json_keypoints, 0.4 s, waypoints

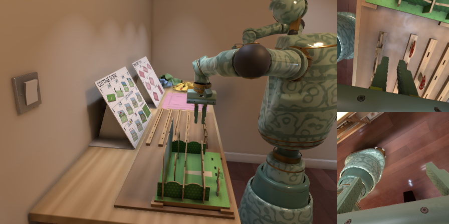R 283 -384 231, -1 0 -100, 0 -100 0, 110. L 369 314 119, -1 1 -100, 96 29 0, 17. Base. Camera 143 1210 461, 35 -88 -32, -92 -39 3
{"right": {"points": [284.5, -383.9, 351.3, 283.7, -319.2, 231.1, 283.2, -449.2, 231.5]}, "left": {"points": [370.1, 313.3, 239.1, 387.0, 319.5, 119.0, 351.9, 309.0, 119.1]}, "base": [0.0, 0.0, 0.000]}

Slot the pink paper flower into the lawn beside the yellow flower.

{"right": {"points": [284.5, -384.1, 351.2, 283.7, -319.3, 231.1, 283.2, -449.3, 231.3]}, "left": {"points": [441.0, 182.0, 231.6, 458.8, 186.9, 111.6, 423.7, 176.5, 111.5]}, "base": [0.1, -0.1, 0.000]}
